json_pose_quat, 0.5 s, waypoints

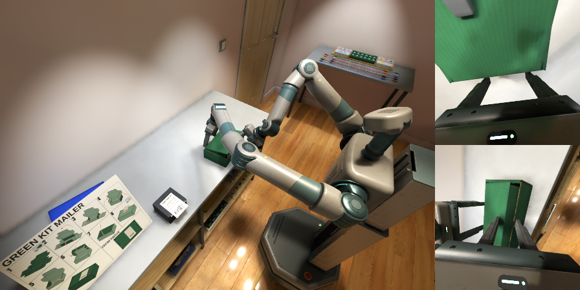R 643 -13 960, 65 1 -76, -76 -1 -65, 46. L 810 25 926, 21 0 -98, -2 100 0, 100. Base. Camera 339 799 1845, 32 -60 -73, -86 -51 4
{"right": {"position": [0.643, -0.013, 0.960], "rotation": [0.246, -0.669, 0.658, -0.244], "gripper": 0.046}, "left": {"position": [0.810, 0.025, 0.926], "rotation": [0.106, -0.009, 0.994, 0.000], "gripper": 0.100}, "base": [0.000, 0.000, 0.000]}

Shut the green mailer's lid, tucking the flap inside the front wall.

{"right": {"position": [0.635, -0.012, 0.920], "rotation": [0.231, -0.674, 0.663, -0.229], "gripper": 0.053}, "left": {"position": [0.810, 0.025, 0.929]}}
